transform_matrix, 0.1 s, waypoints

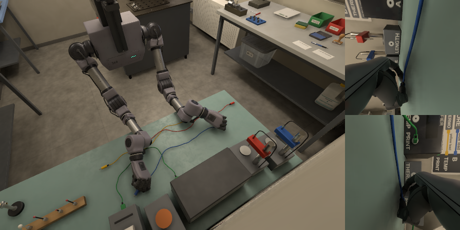R 779 -227 5, 45 -66 -60, 88 44 16, 0, tips 15 35 108, 22 57 109, 5 44 69, -11 40 61, -27 38 55. L 676 348 5, 7 78 -62, -99 -5 -16, 0, tips 15 -36 108, 22 -58 109, 5 -43 69, -11 -40 61, -27 -38 56. Base. Camera 1051 -147 815, -56 26 -78, 47 88 -5
right matrix: -0.161 0.881 0.445 0.779 0.604 0.445 -0.661 -0.227 -0.781 0.162 -0.604 0.005; gripper: 0.000; thumb: 0.015 0.035 0.108; index: 0.022 0.057 0.109; middle: 0.005 0.044 0.069; ring: -0.011 0.040 0.061; little: -0.027 0.038 0.055
left matrix: 0.156 -0.986 0.067 0.676 -0.626 -0.046 0.779 0.348 -0.764 -0.163 -0.624 0.005; gripper: 0.000; thumb: 0.015 -0.036 0.108; index: 0.022 -0.058 0.109; middle: 0.005 -0.043 0.069; ring: -0.011 -0.040 0.061; little: -0.027 -0.038 0.056
base: 0.000 0.000 0.000

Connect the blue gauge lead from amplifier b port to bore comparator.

right matrix: -0.169 0.879 0.446 0.776 0.601 0.451 -0.660 -0.228 -0.781 0.157 -0.604 0.010; gripper: 0.001; thumb: 0.019 0.054 0.098; index: 0.021 0.039 0.097; middle: 0.005 0.044 0.067; ring: -0.011 0.040 0.059; little: -0.027 0.039 0.053
left matrix: 0.153 -0.986 0.064 0.673 -0.623 -0.046 0.781 0.348 -0.767 -0.159 -0.622 0.008; gripper: 0.001; thumb: 0.016 -0.043 0.105; index: 0.021 -0.048 0.105; middle: 0.005 -0.043 0.067; ring: -0.011 -0.041 0.059; little: -0.027 -0.038 0.055
